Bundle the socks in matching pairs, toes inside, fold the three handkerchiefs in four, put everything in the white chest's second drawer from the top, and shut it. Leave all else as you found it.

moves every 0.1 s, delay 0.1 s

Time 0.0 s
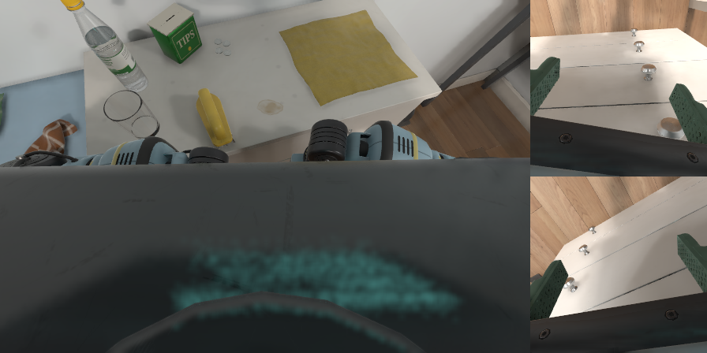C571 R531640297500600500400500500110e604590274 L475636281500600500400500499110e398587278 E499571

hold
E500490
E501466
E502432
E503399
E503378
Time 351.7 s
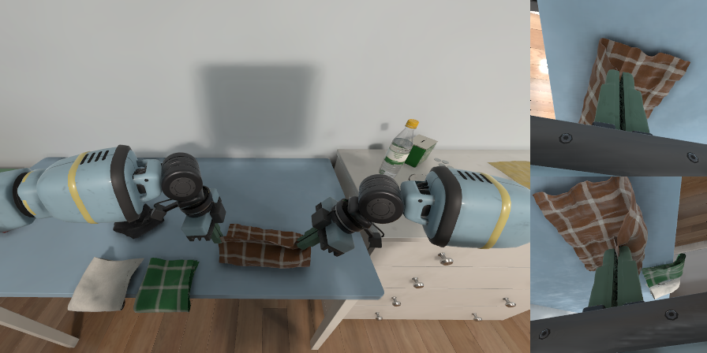C540 R523611318444583507490502400002e619549278 L471613324517599500507498600002e393549288 E500540

R501507511494496500500 L501506513492503501500
R501507512494496500500 L501506513492502501500
R501507513493497501500 L501506513493502500500
R501509511494498501500 L501507512494502500500
R500510510495498500500 L501509511494502501500
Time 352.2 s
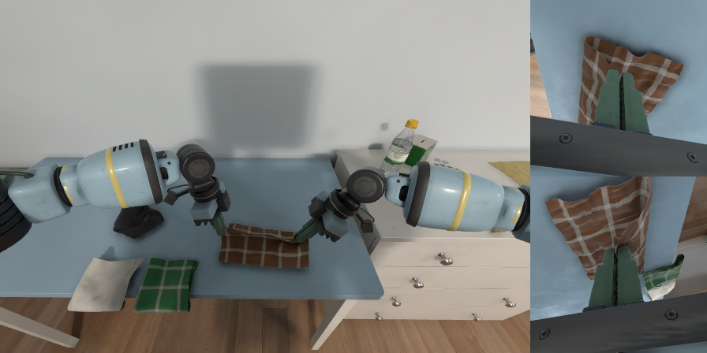C540 R523615325443582493497489401002e614553282 L472616331516598486512512599002e401552292 E500540

R501511509495497500500 L501509511494502501500
R501510510495497500500 L501509511494502501500
R501510510495498500500 L501509510494502501500
R501511510495498500500 L502510510494502501500
R501513509494497501500 L501512511493503501500
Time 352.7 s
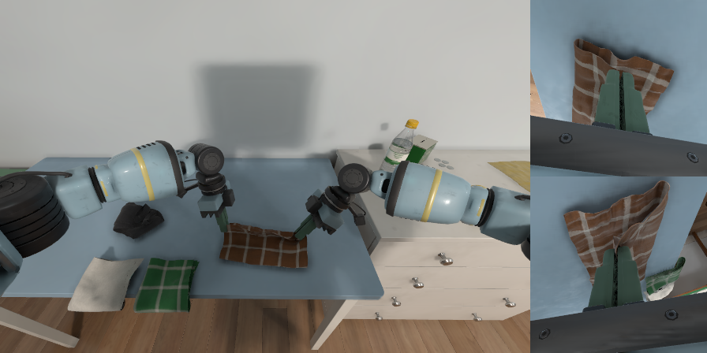C540 R524621330444581483501480402002e608558286 L472621336513596474515524596002e411556296 E500540

R502516509494497501500 L501514511492503501500
R502517509494497501500 L502515510492503501500
R501516508494498500500e480509508 L502514509493503501500
R500510505496499500500e486504506 L501509505
L500503502499500501500
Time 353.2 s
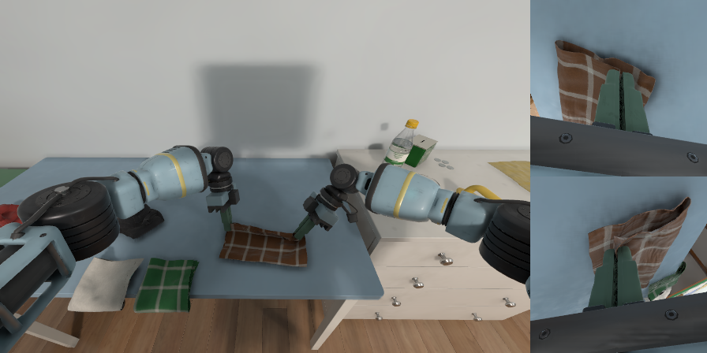C540 R524629334443577471506469405002e598565289 L473629341511591460520537591002e428561298 E500540

hold
hold
hold
hold
R501499503503501497512 L500500503504500500512
R501499505505503494525 L501500506508499500525
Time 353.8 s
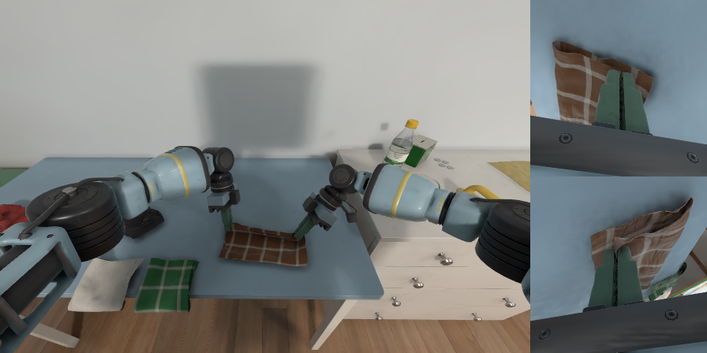C540 R525629335443577471506469405002e597565290 L473629342510591460519537591002e430562298 E500540

R501499506507505493500 L501500507509499500500
R501500506507505493516 L501500507509499500523
R502499507507505493500 L502500507510499500500e486493499
R501499506507504493500 L501500507510499500500e487493499
R497500502506503489500 L501500505509499500500e489495499
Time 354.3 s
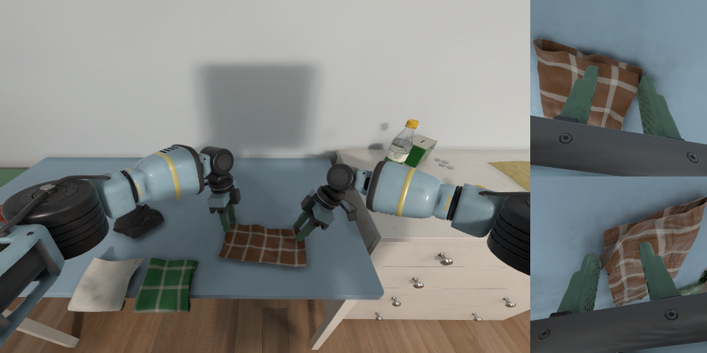C540 R525629338452586485496480402040e599560290 L474629345510597476518522596040e423559298 E500540

R494502498506502485500 L500501503508499501500
R492503495505502484500 L500502501508499502500
R493503495505502484500 L500502502508499502500
R494502496505502483500e477480510 L501501502508499502500
R495501497505502484500 L500501502507499502500
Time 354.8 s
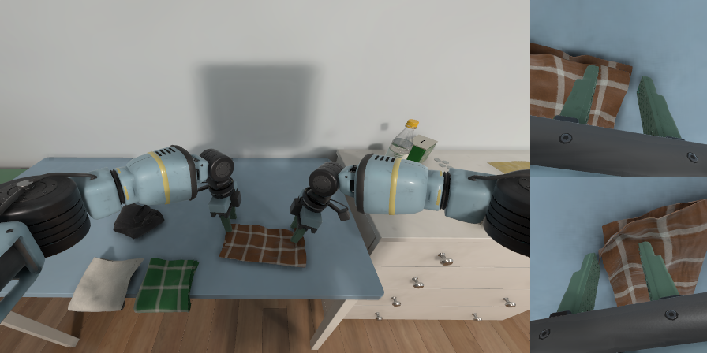C540 R523630337475597496488493401040e593552294 L474629347508599492516507599040e418557297 E500540

R498501502503502490500 L500500504505500501500
R501501507 L501500506
R503502509500500500500 L502501507
R503501510 L502500506
R502501509 L501500506
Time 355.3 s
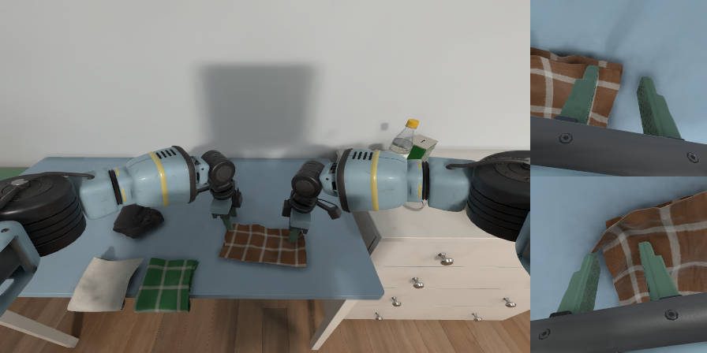C540 R522630339490599501485500401040e586547297 L475630349507600499515500599040e417557297 E500540

R502501509 L501500506
R503502510 L501501507
R503501510 L502500507
R502501510 L501500506
R502501509 L501500506
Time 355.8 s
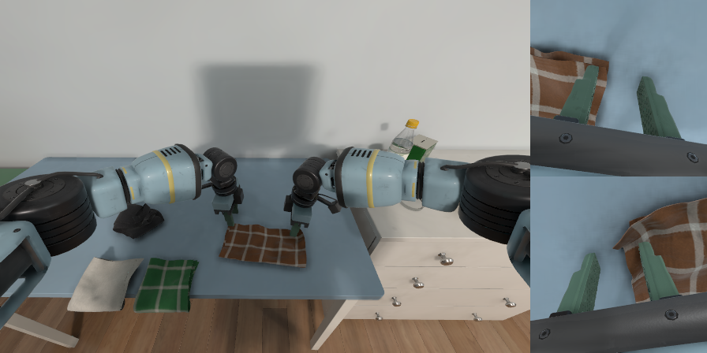C540 R523631344489599501485499401040e584549297 L475630353507600499515500599040e421557298 E500540

R503501509 L501501507
R504499509 L501499506
R504490505e501492500 L501491503
R504479501 L501481500
R506473499 L500476499e496484501
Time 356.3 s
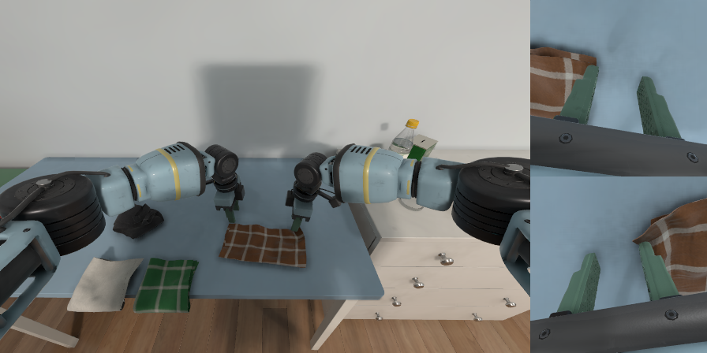C540 R525630348489599501486499401040e583549297 L476628355507600499515500599040e423557298 E500540

R507475497 L500478497500498500505
R509482492500503499500 L502486495500492500500
R512490487499506499500 L506495492499487500508
R514493485499507499500 L508498491499484501500
R515494484500507499500 L509498491499483501505
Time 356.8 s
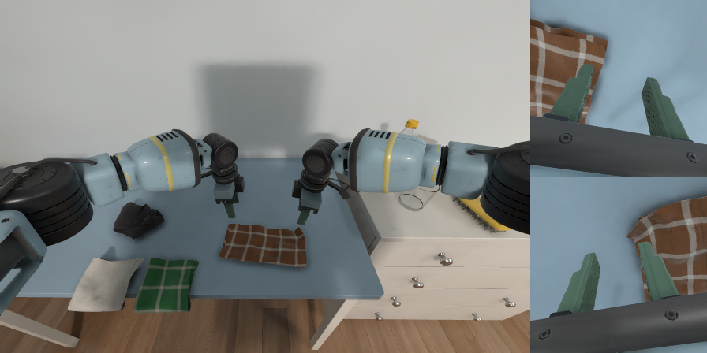C540 R529619345490600501481500402040e590542295 L477620354507600500505500600050e421552299 E500540

R515495484499507499500 L509499491500482501500
R514494484499507499500 L509499490500482501505
R514494484499507499500e516489492 L508499490499483500500e501495501
R514493484499507499500 L508498491499483500505
R514493484499507499500 L508498490500483501500
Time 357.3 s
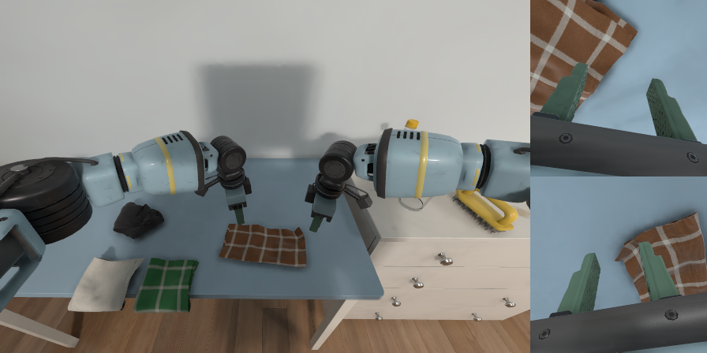C540 R537616336492600502468499405040e600538291 L482619349505600501473501596060e421551299 E500540

R514494484499507499500 L508499490500483501505
R514494484499507499500 L508499491499483501500
R514494484499508498500 L508498491499483500505
R515494484499508498500 L508498491499483500500
R514494484499507499500 L508499491500482501505
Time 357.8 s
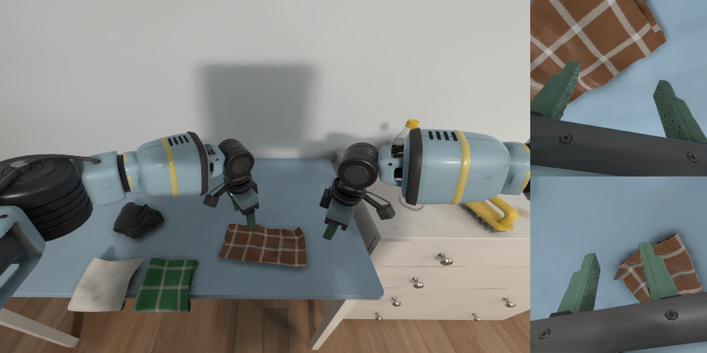C540 R544612328495600502456499410040e608534286 L486618343504600501444501583075e422550299 E500540

R514494485500507499500 L509499490500482501500e504495501
R515494484500507499500 L508498490499483501505
R514494484499507499500 L508498490499483500500
R514493484499507499500e514493487 L508499490499483500505
R514494484499507499500e512493488 L508499490499483501500
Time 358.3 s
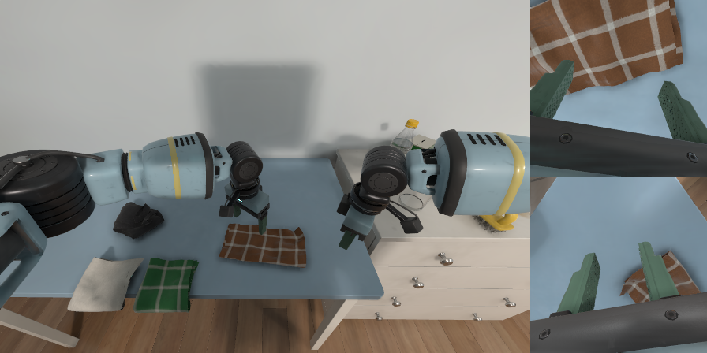C540 R552609319497600502444499417040e616532279 L490617338502600501420501560085e423548299 E500540

R514494484499507499500 L508499491500483501505
R514494484499507499500 L508499490500483501500
R514493485499507499500 L508498491499483501505
R514494484499507499500 L508498491499483500500
R513494485499507499500 L508499491500484500500e504496500
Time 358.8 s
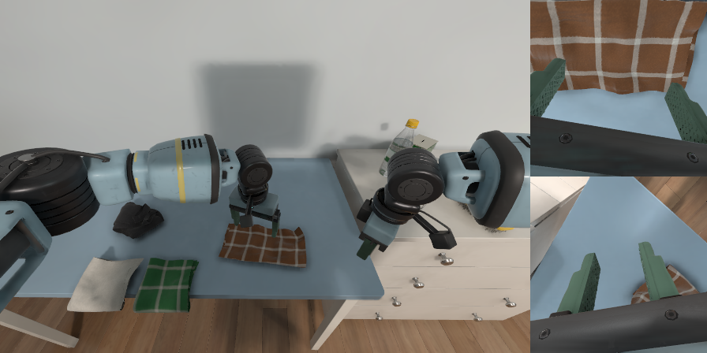C540 R560605310498600501433499425040e624529272 L495616333500600501405500532100e426547300 E500540

R508496491 L505499494500490500500
R503499497
hold
hold
L502509500500499500500
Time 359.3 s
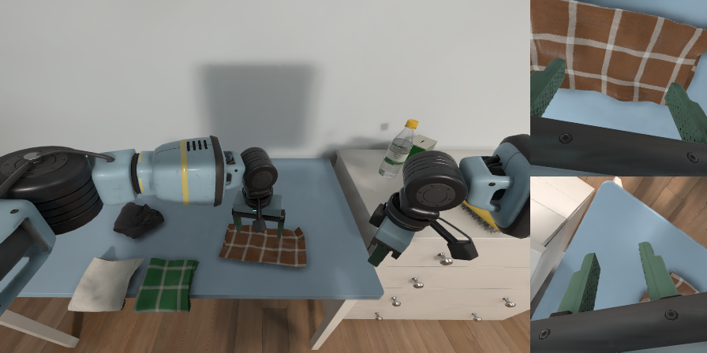C540 R563604306499600500429499430040e627529268 L497616331500600500401500517100e427547300 E500540

L504518501
L504523501500498501500
L504522502
L504521501500499500500
L503520501500498500500
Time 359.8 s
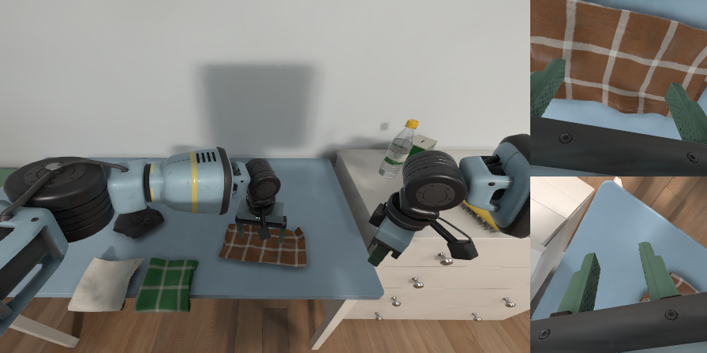C540 R563604306499600500429499430040e627529268 L498625331500600500401499514100e430552300 E500540

L502513501500499500500
hold
hold
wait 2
L500501500
L500502500
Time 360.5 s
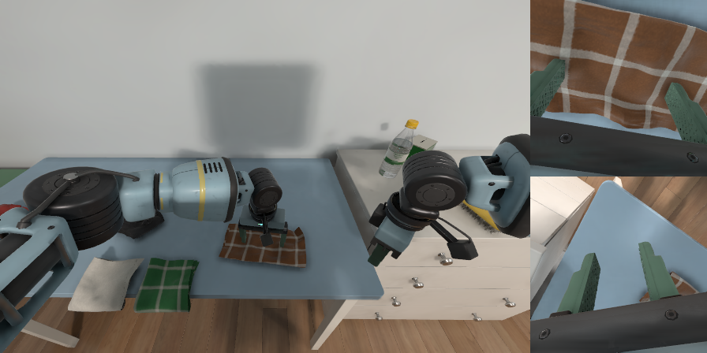C540 R563604306499600500429499430040e627529268 L499631332500600500401500513100e432556300 E500540

L500502500
L500502500
L500502500
L500503500
hold
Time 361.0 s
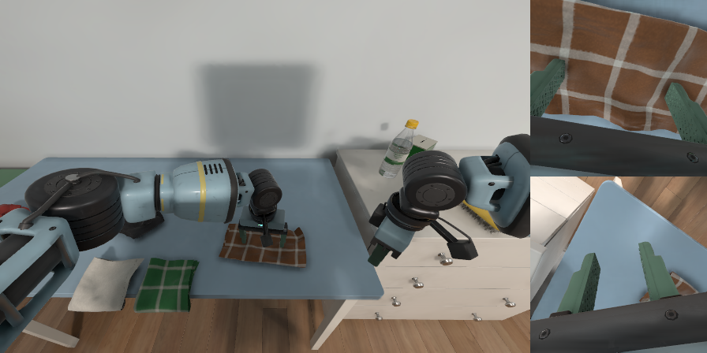C540 R563604306499600500429499430040e627529268 L499632332500600500401500513100e432556300 E500540

L500502499
L500502500
L500503500
L500502500
L500502499500502500500
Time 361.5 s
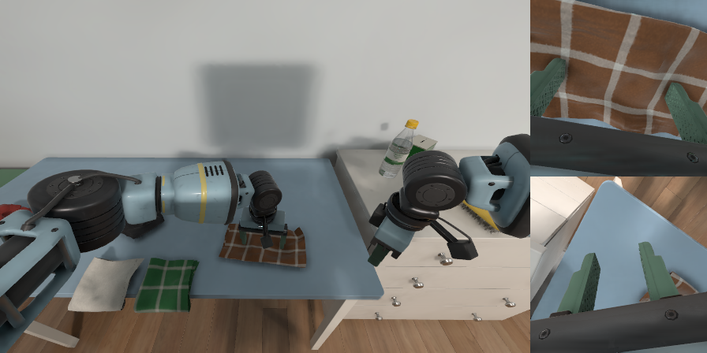C540 R563604306499600500429499430040e627529268 L499633331500600500401500513100e432557300 E500540

L500502498500507500500
L500502497500510500500
L500502496500512500500
L500502496500512500500
L500502496500512501500
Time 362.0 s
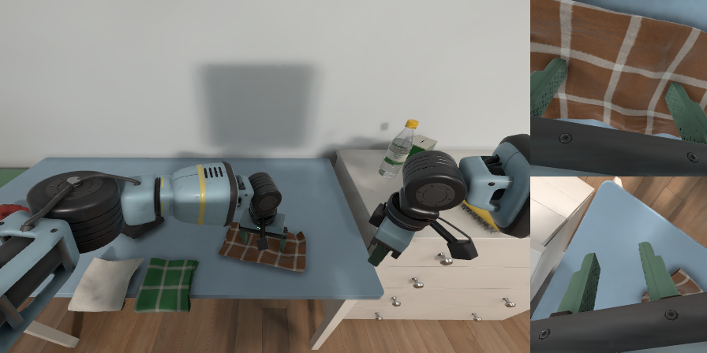C540 R563604306499600500429499430040e627529268 L499633330500600500403500526100e432557300 E500540

L500502497500512501500
L500502496500512500500
L500502496500512500500
L500502496500512501500
L500502496500512501500
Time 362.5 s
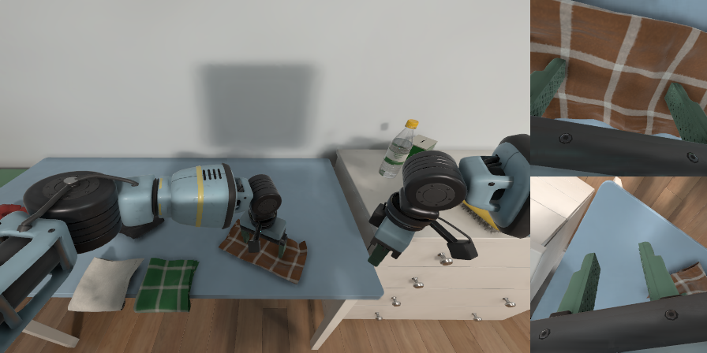C540 R563604306499600500429499430040e627529268 L500633329500600500411500546100e431557299 E500540

L500502496500512500500
L500502496500512500500
L500502496500512501500
L500502496500512501500
L500502496500512500500
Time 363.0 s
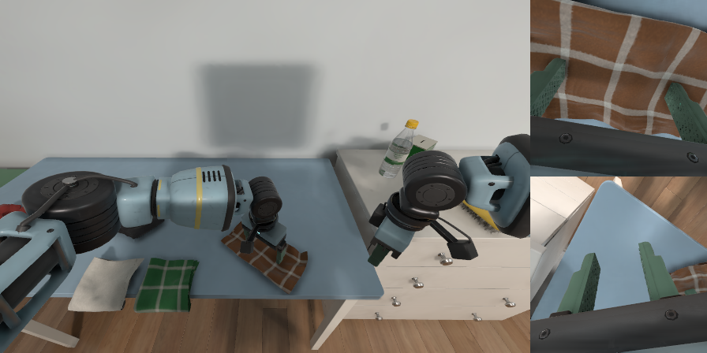C540 R563604306499600500429499430040e627529268 L500633327500600501423500563100e431558299 E500540

L499502496500512500500
L500502496500512501500
L500502497500512501500
L500502497500512500500
L499502496500511500500
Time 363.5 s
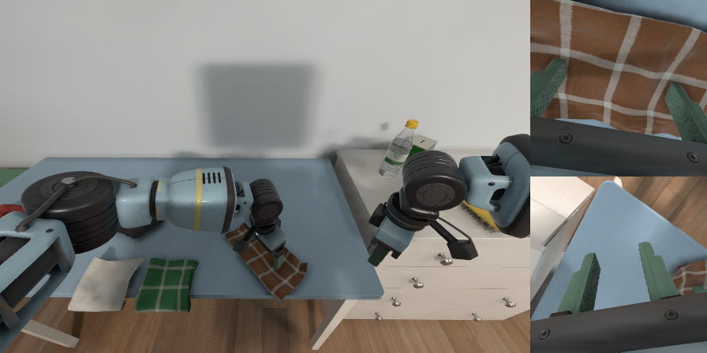C540 R563604306499600500429499430040e627529268 L500633325500600500438500578100e430558299 E500540

L500502496500511501500
L500502496500512501500
L500502496500512500500
L500502497500512500500
L500502497500512500500
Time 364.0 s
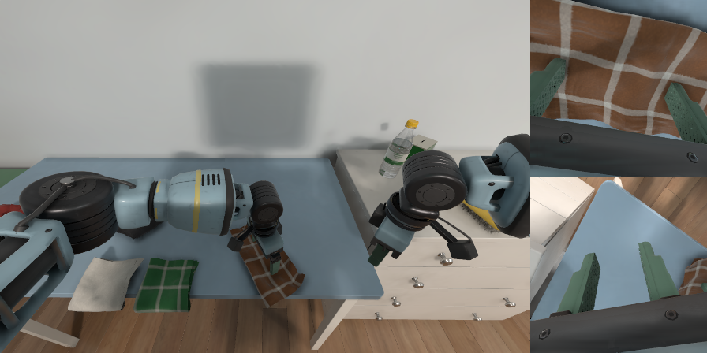C540 R563604306499600500429499430040e627529268 L500633323500600500455500589100e429558299 E500540

L500502496500512500500
L500502496500512500500
L500502496500512501500
L500502496500512501500
L500502496500512500500
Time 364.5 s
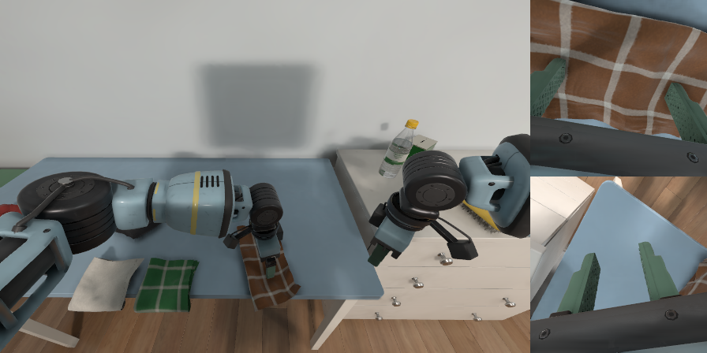C540 R563604306499600500429499430040e627529268 L500633321500600500475500597100e429558299 E500540

L500502496500512500500
L500502496500512500500
L500502496500512500500
L500502497500509500500
hold
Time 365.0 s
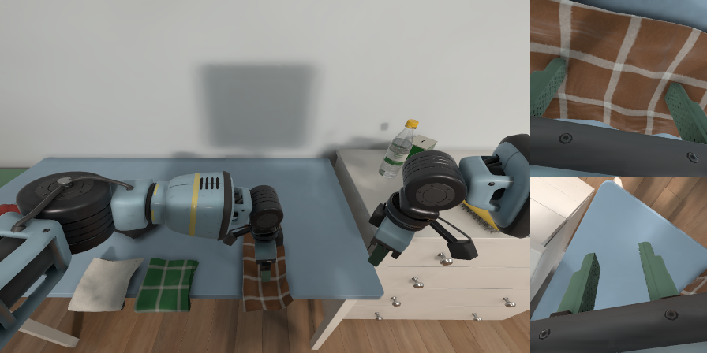C540 R563604306499600500429499430040e627529268 L500633320500600500497500600100e429558299 E500540

hold
L500502499500501500500
hold
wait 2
L500493500
L500486500
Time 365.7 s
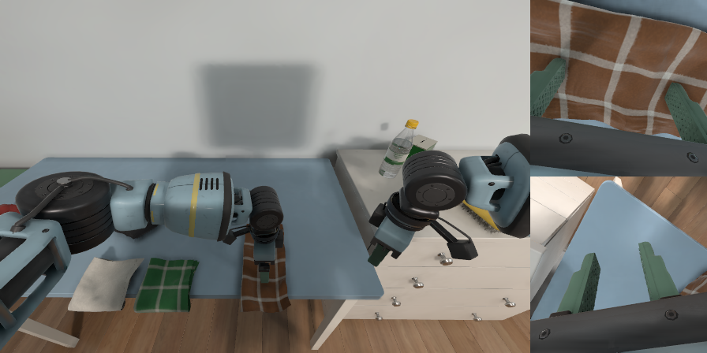C540 R563604306499600500429499430040e627529268 L501633319501600500501500600100e428558299 E500540

L500482500
L499483499501501501493
L494486497507501501500
L489490494513501500487
L487492491515502499500
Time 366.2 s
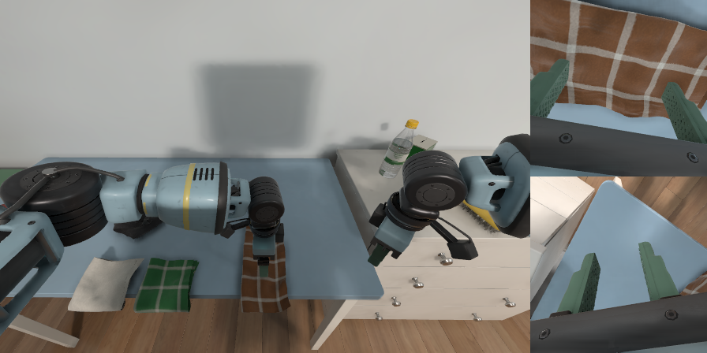C540 R563604306499600500429499430040e627529268 L499625318500600505502495600093e426553299 E500540

L487491491515502499493
L487491491515502500500e486487498
L487491491516502500493e488488498
L487491491516502499500e489492497
L487491490515502499493
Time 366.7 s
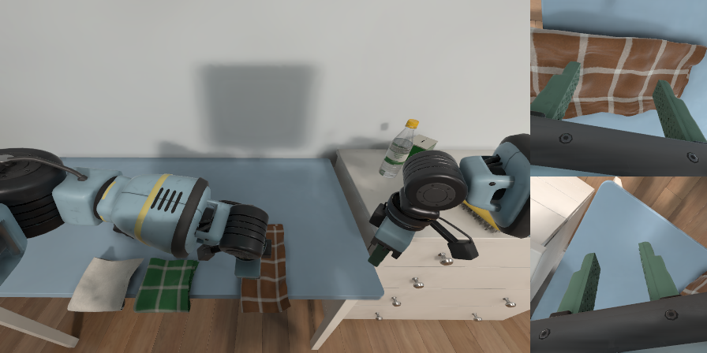C540 R563604306499600500429499430040e627529268 L492620314502594533505467594072e417546298 E500540

L487490491515502500500
L488492491516502500497
L489497491516502499500
L490503490515502498497
L491505490516503498500
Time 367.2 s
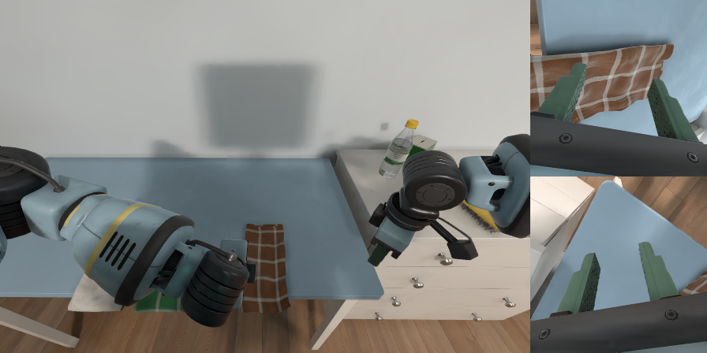C540 R563604306499600500429499430040e627529268 L486616309505581559507441580063e413546297 E500540

L491505490516503498497e503512501
L491505490516503498500
L491505490516503498497
L491505490515503498500
L491504490515503498496e503524497
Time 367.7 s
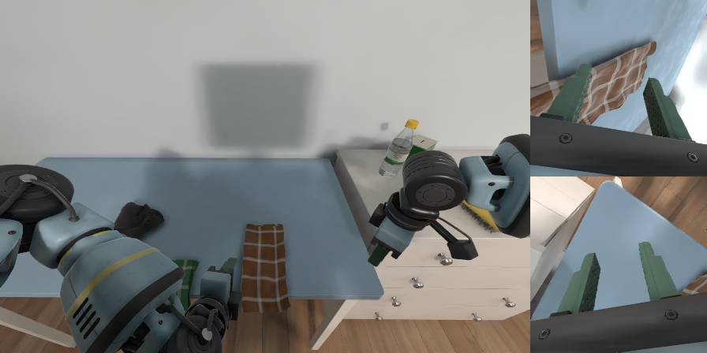C540 R563604306499600500429499430040e627529268 L481619303512560579508420559054e415554297 E500540

L491504489516502498500e499531494
L491505488516503498500e496534491
L493508488515506497500e493530490
L496512486514510497500e490528488
L498514485514512496500e483529484
